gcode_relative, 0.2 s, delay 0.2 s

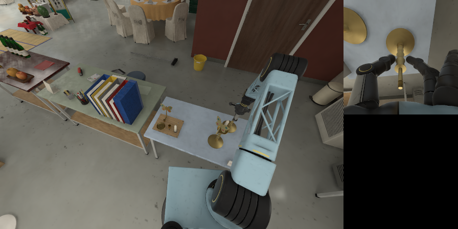R 730 -308 161, 0 -1 -100, 89 -46 1, 28, tips 0 -26 176, 30 121 161, 0 25 178, -30 125 156. Base. Camera 14 208 1133, 59 4 -81, 7 -100 0

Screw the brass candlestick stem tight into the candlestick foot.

G91 G1 X0.0 Y0.0 Z0.0 A0.4 B0.0 C5.3 S19.5
M100 (thumb) 0.0 1.5 0.0
M100 (middle) 0.0 -1.5 0.0
